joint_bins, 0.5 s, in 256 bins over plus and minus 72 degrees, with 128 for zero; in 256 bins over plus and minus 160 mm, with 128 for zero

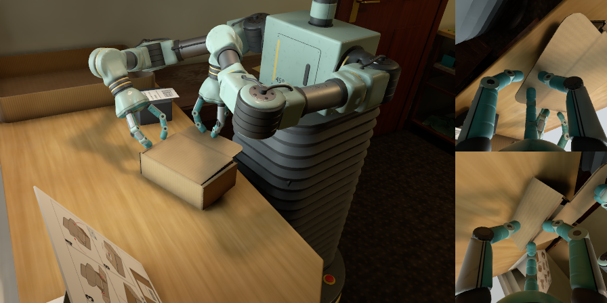R joints 66 42 -57 93 -103 101 90, 490 -124 917, -17 66 -73, -19 71 68, 43, tips 0 -29 147, 26 16 147, -25 16 147. L joints 89 0 -80 119 -142 133 143, 338 -59 938, 15 4 -99, 26 96 8, 28, tips 0 22 147, 20 -12 147, -19 -11 146. Torso joints 302. Base. Camera 898 682 1482, -54 -64 -55, -79 61 6

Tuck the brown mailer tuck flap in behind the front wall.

128 128 128 128 128 128 128 50 128 128 128 128 127 128 127 128 128 125 126 117 131 117 125 134 51 128 129 128 128 128 128 128 128 128 128 128 128 128
